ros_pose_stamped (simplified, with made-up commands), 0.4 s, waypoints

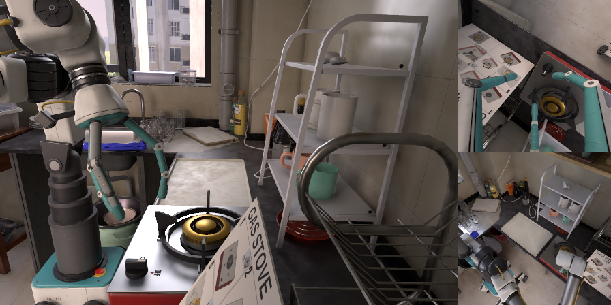R 379 -548 213, 31 -26 -92, 8 97 -25, 90, tips 0 -52 200, 45 26 200, -45 26 200. Base. Camera 511 -1002 465, 6 94 -32, 100 -6 3
pose: {position: {x: 0.3786, y: -0.5478, z: 0.2134}, orientation: {x: 0.022, y: 0.979, z: -0.130, w: 0.159}}
gripper: {position: 0.0904}
thumb: {thumb_x: 0.0000, thumb_y: -0.0517, thumb_z: 0.1996}
index: {index_x: 0.0445, index_y: 0.0259, index_z: 0.1998}
middle: {middle_x: -0.0445, middle_y: 0.0260, middle_z: 0.1999}
base: {forward: 0.0000, left: 0.0000, turn_left: 0.000}

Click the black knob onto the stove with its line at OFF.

pose: {position: {x: 0.3793, y: -0.5480, z: 0.2561}, orientation: {x: 0.019, y: 0.941, z: -0.224, w: 0.252}}
gripper: {position: 0.0911}
thumb: {thumb_x: 0.0000, thumb_y: -0.0511, thumb_z: 0.1998}
index: {index_x: 0.0450, index_y: 0.0257, index_z: 0.1995}
middle: {middle_x: -0.0451, middle_y: 0.0256, middle_z: 0.1996}
base: {forward: 0.0000, left: 0.0003, turn_left: 0.000}
